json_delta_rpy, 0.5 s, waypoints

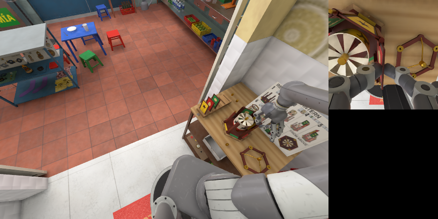R 561 -213 205, -7 -9 -99, -59 -80 11, 0, tips 0 -13 175, 30 95 177, 0 8 178, -30 99 175. Base. Camera 23 184 925, 47 22 -86, 41 -91 -1

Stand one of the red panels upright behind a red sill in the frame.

{"arm": {"position": {"x": -0.2, "y": -0.4, "z": -39.2}, "rotation": {"roll": -0.4, "pitch": -0.2, "yaw": 0.0}, "thumb": {"thumb_x": 0.0, "thumb_y": 8.2, "thumb_z": -3.1}, "index": {"index_x": 0.0, "index_y": -0.1, "index_z": 0.1}, "middle": {"middle_x": 0.0, "middle_y": -12.9, "middle_z": -5.4}, "ring": {"ring_x": 0.0, "ring_y": -0.1, "ring_z": 0.1}}}
